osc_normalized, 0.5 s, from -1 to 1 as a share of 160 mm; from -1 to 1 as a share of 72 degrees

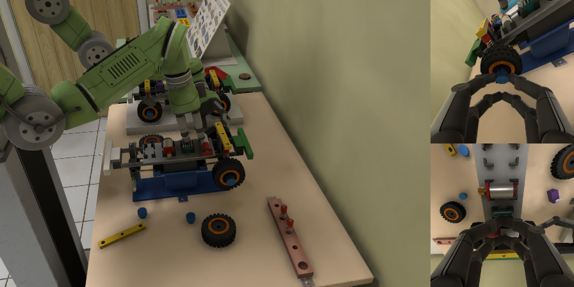R 351 -68 164, 17 0 -99, 0 100 0, 0, tips 19 -4 144, 18 5 144, -18 5 146, -18 -4 146. L 434 53 80, 19 -89 -41, -83 8 -54, 16, tips 19 16 146, 18 -17 146, -18 -5 144, -18 6 144. Base. Camera 281 -809 670, 14 80 -58, 99 -17 0

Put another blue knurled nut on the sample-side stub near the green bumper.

[-0.002, -0.002, 0.001, 0.000, 0.000, 0.000, 1.00, 0.000, 0.000, 0.000, 0.000, 0.000, 0.000, 0.000, 0.000, 0.000, 0.000, 0.000, 0.000, 0.024, 0.011, 0.023, 0.043, -0.213, -0.044, 0.74, 0.002, 0.084, 0.031, 0.000, -0.124, 0.043, 0.000, -0.082, 0.039, 0.000, 0.086, 0.042, 0.000, 0.000, 0.000]
